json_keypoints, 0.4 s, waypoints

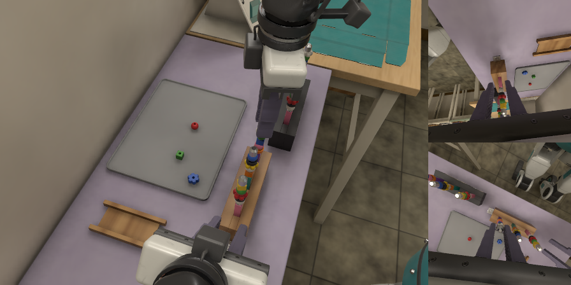R 371 -243 160, 0 0 -100, -24 97 0, 21. L 384 -72 111, -5 -70 -71, 100 -7 -1, 28. Base. Camera 355 151 605, 14 -59 -79, -96 -27 3
{"right": {"points": [370.0, -242.7, 280.0, 375.5, -263.1, 160.1, 365.6, -223.3, 159.9]}, "left": {"points": [389.8, 12.3, 196.4, 407.6, -73.5, 111.0, 359.9, -70.4, 111.3]}, "base": [0.0, 0.0, 0.000]}

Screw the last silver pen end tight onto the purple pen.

{"right": {"points": [369.9, -242.4, 280.2, 373.6, -255.8, 160.2, 367.2, -229.6, 160.1]}, "left": {"points": [389.6, 12.7, 196.8, 407.5, -73.7, 112.0, 359.9, -70.1, 111.7]}, "base": [-0.5, 0.0, 0.000]}
